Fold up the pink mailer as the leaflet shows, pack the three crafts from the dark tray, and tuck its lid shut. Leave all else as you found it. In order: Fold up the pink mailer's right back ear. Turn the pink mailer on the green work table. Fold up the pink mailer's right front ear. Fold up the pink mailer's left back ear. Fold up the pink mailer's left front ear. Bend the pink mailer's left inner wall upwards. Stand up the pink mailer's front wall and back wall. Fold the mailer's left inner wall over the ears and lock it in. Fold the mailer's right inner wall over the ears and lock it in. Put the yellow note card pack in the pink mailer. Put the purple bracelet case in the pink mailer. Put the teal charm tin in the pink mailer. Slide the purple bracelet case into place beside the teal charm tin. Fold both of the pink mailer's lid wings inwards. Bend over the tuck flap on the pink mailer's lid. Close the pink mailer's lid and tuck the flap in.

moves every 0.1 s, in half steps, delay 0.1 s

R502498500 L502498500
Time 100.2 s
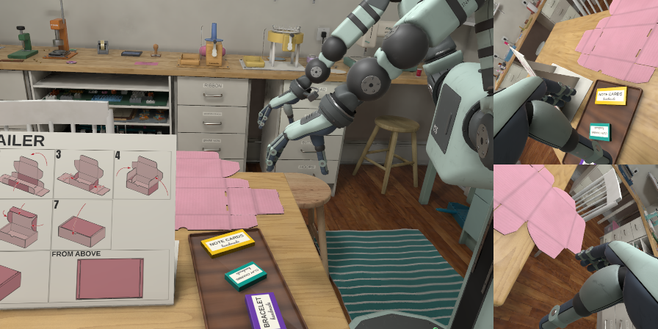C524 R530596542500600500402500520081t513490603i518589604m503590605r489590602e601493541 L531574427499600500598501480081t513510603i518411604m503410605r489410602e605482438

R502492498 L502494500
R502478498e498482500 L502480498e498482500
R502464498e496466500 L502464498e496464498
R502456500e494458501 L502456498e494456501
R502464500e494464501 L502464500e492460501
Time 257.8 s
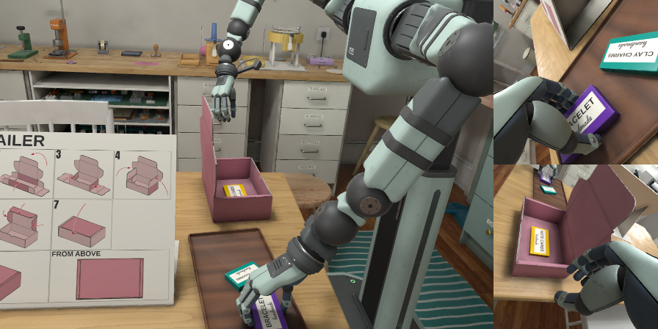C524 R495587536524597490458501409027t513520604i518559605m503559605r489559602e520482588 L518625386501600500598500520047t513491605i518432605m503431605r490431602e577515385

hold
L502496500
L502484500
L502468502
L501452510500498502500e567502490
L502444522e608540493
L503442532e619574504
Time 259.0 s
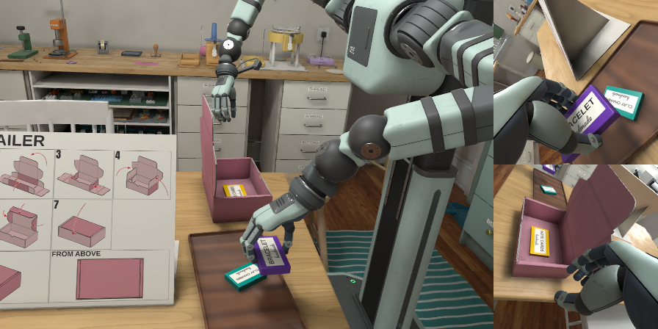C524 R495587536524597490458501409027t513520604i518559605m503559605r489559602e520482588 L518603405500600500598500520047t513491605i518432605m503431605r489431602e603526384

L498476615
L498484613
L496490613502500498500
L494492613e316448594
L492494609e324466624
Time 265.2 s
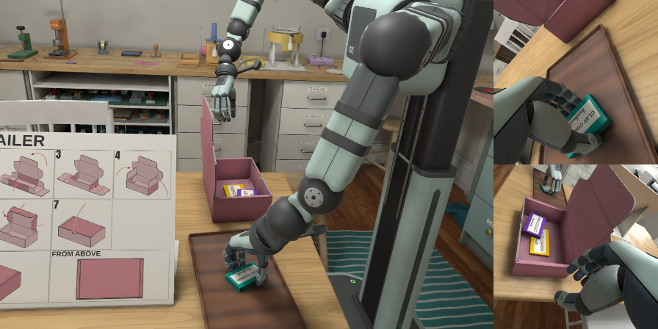C524 R495587536524597490458501409027t513520604i518559605m503559605r489559602e520482588 L510624411500600499563500422042t512491605i518436606m503436606r489436603e554514394

Lt501489498i500502499m500499499r500501499
Lt501486498i499505499m500502499
Lt500488498
Lt499488498i500508499m500505499r501501500
Lt499488499
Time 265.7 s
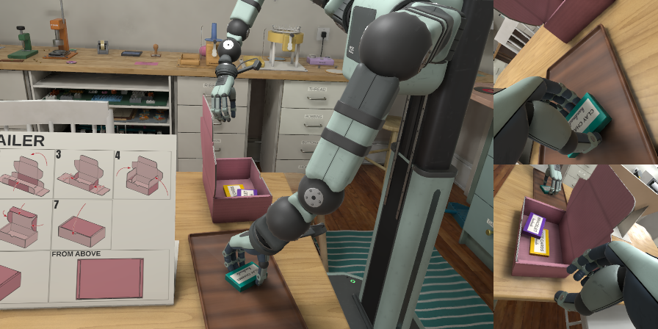C524 R495587536524597490458501409027t513520604i518559605m503559605r489559602e520482588 L510625411500600499563500422042t513489604i517434605m503434605r489435602e554514394

hold
hold
L502482500
L502462504500498500500
L506430522500486500500e531440487
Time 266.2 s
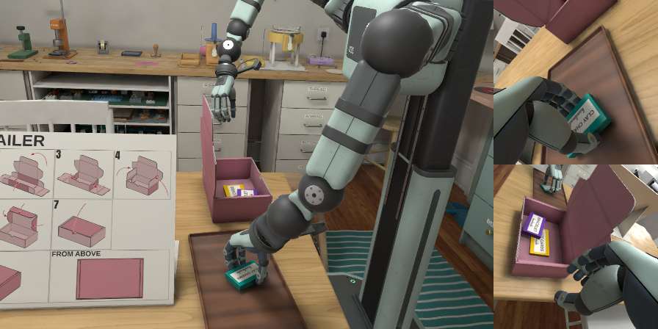C524 R495587536524597490458501409027t513520604i518559605m503559605r489559602e520482588 L510622410500600499563500422042t512489605i518435605m503435605r490435602e554513394

L512408545500470500500e545422486
L515412575500464500500e538426495
L517430597500462500500e518446504
L514450613500462498500e493466513
L510464620500464498500
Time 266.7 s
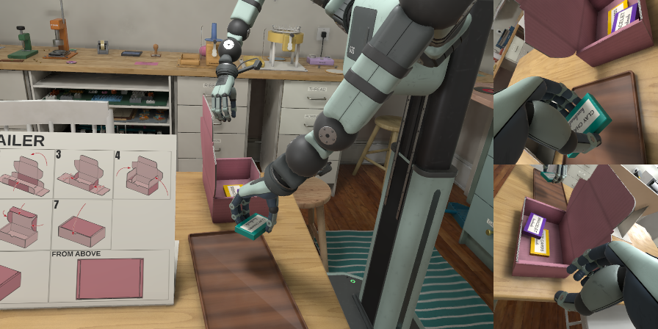C524 R495587536523597490458501409027t513520604i518559605m503559605r489559602e520482588 L513603428500600500582500443042t512489605i518435605m503435605r490435602e563496392

L507476620500464500500
L501482620500462500500
L498488611500466500500
L495492603500470500500e397498603
L492496593500470500500e407506613
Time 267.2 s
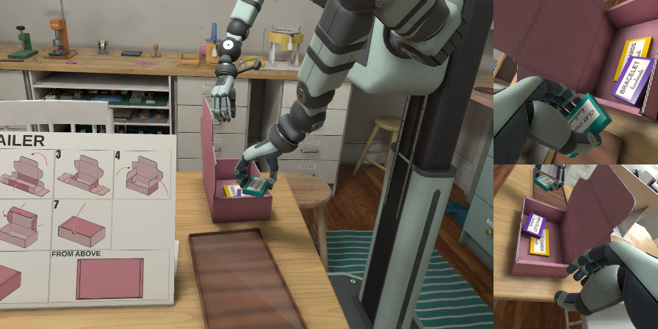C524 R495588536524597490458501409027t513520604i518559605m503559605r489559602e520482588 L513598458501600499596499471042t512489605i518435605m503435605r490435602e544493406

L490498589500472500500e415518624
L487500585500472502500e425528633
L482502590500470502500e439532648
L475508603500466500500m501503500r499501500
L469522607500462500500
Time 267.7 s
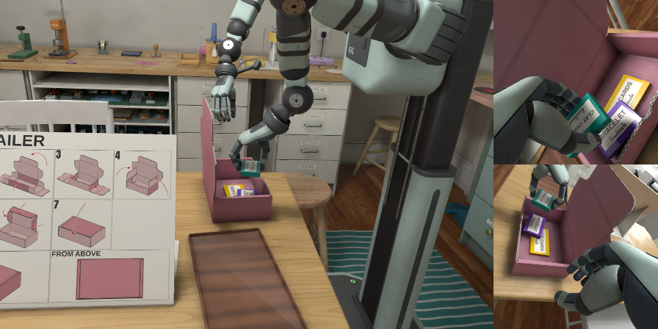C524 R495587536524597490458501409027t513520604i518559605m503559605r489559602e520482588 L509599482500600500600500496042t512489605i518435605m503435605r490435602e523498439

L467540601498460500500
L472554575500468502500
L483560534500484502500
L490562501
L493562493
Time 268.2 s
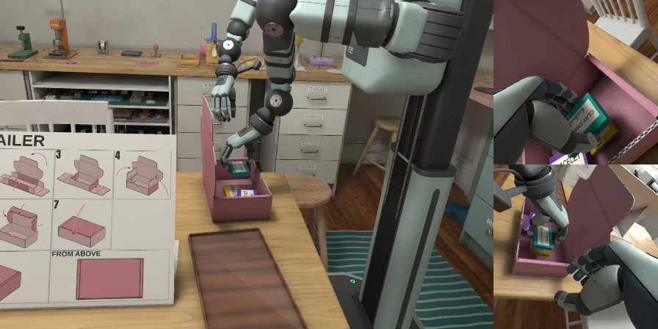C524 R495588537524597490458500409027t513520604i518559605m503559605r489559602e520482588 L501611501500600499598500521042t512489605i518435605m504434605r489434603e520510470

L495554494
L500538498e499536494
L502522500e499524494
L502508498
hold
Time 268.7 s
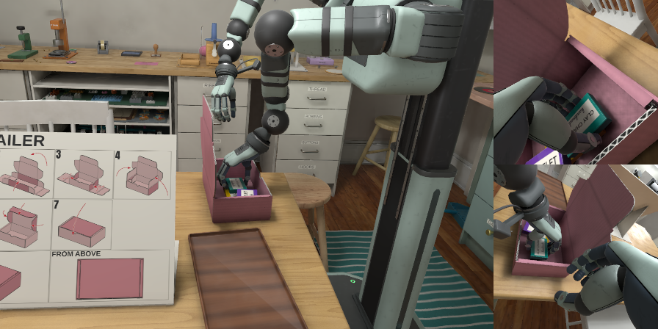C524 R495588537524597490458500409027t513520604i518559605m503559605r489559602e520482588 L500622500500600499598500521042t512489605i518435605m504435605r489434602e520521471

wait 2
Lt500494500i500503500m500502500
Lt500499500i500500501m500500501r500500501
Lt500501500i500499500m500499500r500499500
hold
Li500499500m500498500r500498499
Lt500501500i500498500m500498500r500498500
Lt500505500i500494500m500493500r500494500
Lt500509500i500488500m500488500r500491500
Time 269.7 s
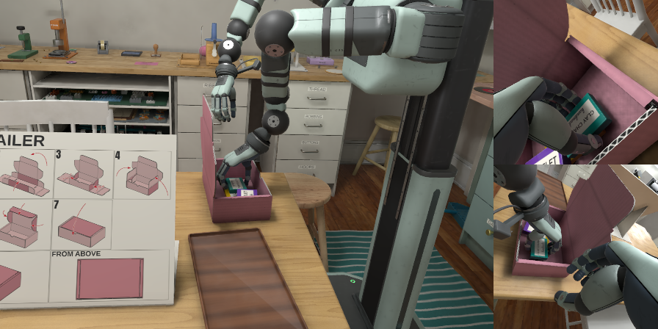C524 R495588537524597490458500409027t513520604i518559605m503559605r489559602e520482588 L500622500500600499598500520046t512492605i518434605m504433605r489432602e520521471

Lt500509500i500483500m500484500r500489500
Li500484499m500485500
Li500493499m500489499
Li500502500m500496500
Lm500504500r501499500
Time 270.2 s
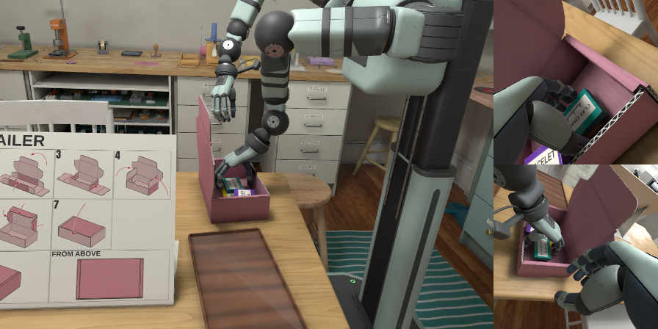C524 R495588537524597490458500409027t513520604i518559605m503559605r489559602e520482588 L500622500500600499598500520074t512502605i518416605m504414605r489420603e520521471

Li500504501m500506501
Li500502500
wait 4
L504500498
Lt500499500
hold
Lm500501500
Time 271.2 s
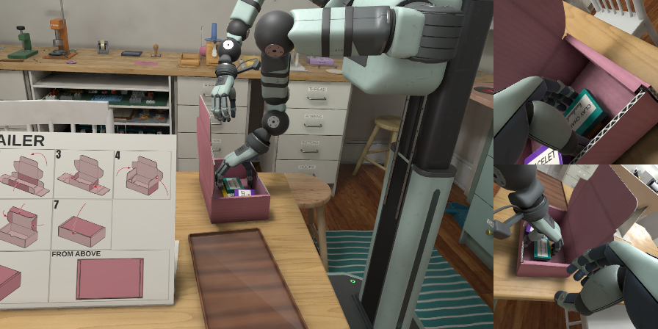C524 R495588537524597490458500409027t513520604i518559605m503559605r489559602e520482588 L501622500500600499598500520069t512501605i518420605m504419605r490420603e520521471

hold
L502496498
L502476498
L503456494
L511460467500506500500
L521476438500514500500
L525490421500518500500
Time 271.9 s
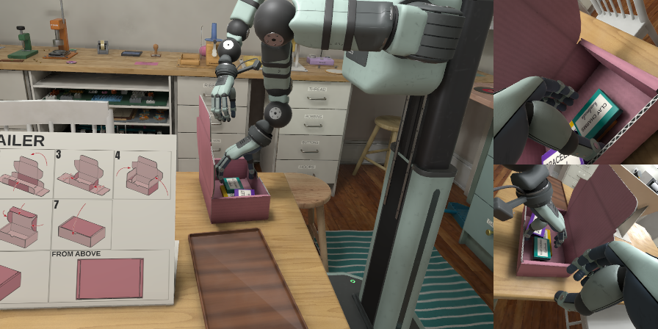C524 R495588537524597490458500409027t513520604i518559605m503559605r489559602e520482588 L502615496500600499598500518068t512501605i518420605m504420605r490420603e519515468

L525498421500518500500
L523504422500516500500
L522510428500516500500t500501500
L516506454
L508502481502504500500
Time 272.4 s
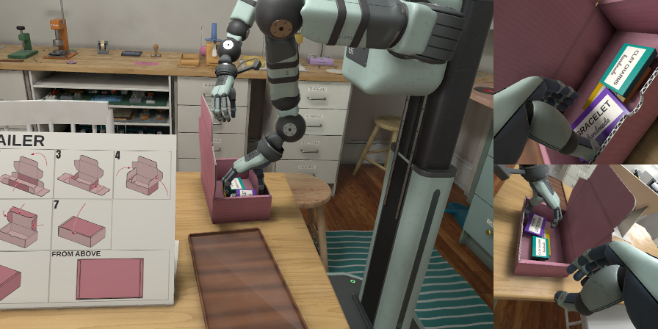C524 R495588536524597490458500409027t513520604i518559605m503559605r489559602e520482588 L508616476500600499600500502068t512501605i518420605m504420605r490420603e519509449

hold
hold
L502510502
L502520502500498500500
L504526502
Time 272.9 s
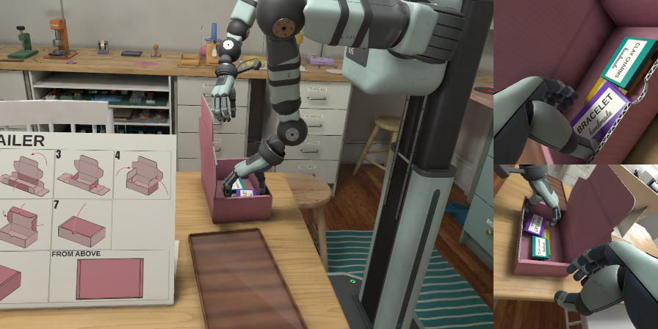C524 R495587537524597490458500409027t513520604i518559605m503559605r489559602e520482588 L508618476500600500600500502069t512501605i518420605m504420605r490420603e519509446

L502524502500496500500
L502516500
L502504500
hold
hold
Li500503500m500501500
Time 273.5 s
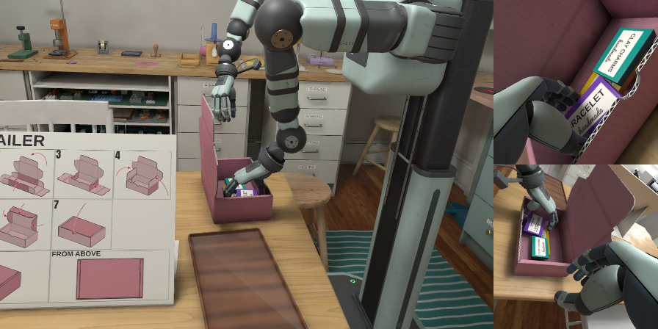C524 R495587536524597490458500409027t513520604i518559605m503559605r489559602e520482588 L508622476500600500600500504069t512501605i518420605m504420605r490420603e519514448

Lt500496500i500506500m500505500r500504500
Lt500493500i500509500m500508500r500507500
Lt500490500i500510500m500510500r500510500
Lt500490500i500511501m500511500r500511500
Lt500490500i500506500m500507500r500511500
Lt500501500i500501500m500500499r500504499
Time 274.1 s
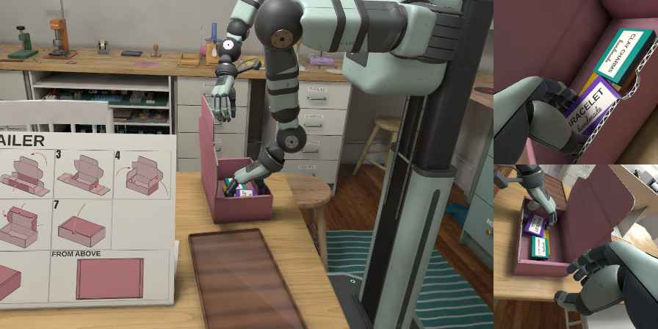C524 R495587537524597490458500409027t513520604i518559605m503559605r489559602e520482588 L508622476500600500600500504050t512493605i518431605m504431606r490430603e519514448

Lt500495499i500502499m500499499r500500499
Lt500490499i500504499m500500499r500500499
Lt500488500i500505500m500502500
Lt500488500i500508500m500505500r500501500
Lt500488499
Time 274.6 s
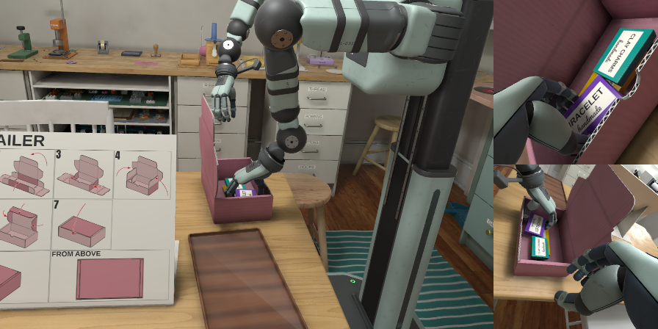C524 R495588537524597490458500409027t513520604i518559605m503559605r489559602e520482588 L508622476500600500600500504048t513492605i518432605m504431605r490431602e519514448

L502500500
hold
hold
L502496500
L500494500
L494494501500490500500
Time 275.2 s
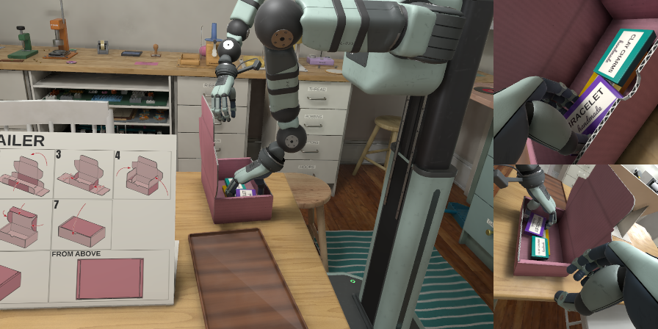C524 R495588536524597490458500409027t513520604i518559605m503559605r489559602e520482588 L508622476500600500600500504047t513492605i518432606m504432605r490432602e519514448

L490496501500478500500
L488498503498472500500e499528508
L488498503498474500500e499524510
L494502503500484500500
L498506502
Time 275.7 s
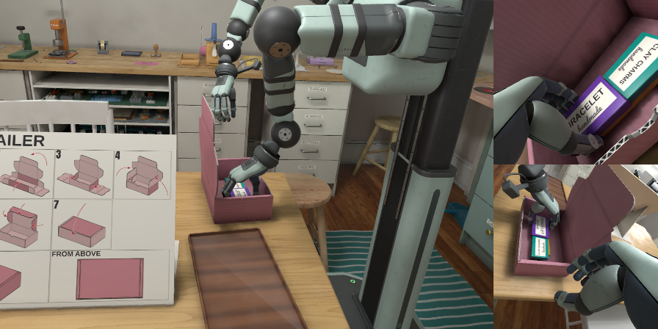C524 R495587537524597490458500409027t513520604i518559605m503559605r489559602e520482588 L505621477501600500598500522047t513492605i518432606m504432605r490432602e519518449

hold
hold
hold
L502500500t500494500i500504500m500502500
Lt499500500i500501500m500501500r500501500
Lt500501500i500499500m500499500r500499500
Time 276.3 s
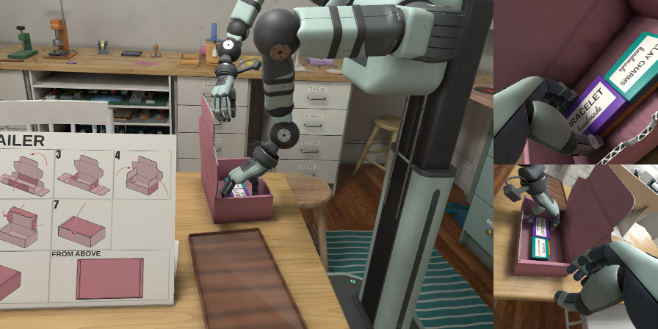C524 R495587537524597490458500409027t513520604i518559605m503559605r489559602e520482588 L505622477500600500597500523048t513493605i518432606m504432605r490432602e519519450

hold
Lt501500500i500499500m500498500r500498500
Lt500501500i500498500r500498500
Lt500504500i500494500m500495500r500494500
Lt500508500i500489500m500491500r500491500
Lt500508500i500490500m500490500r500490500
Lt500504500r500494500
hold
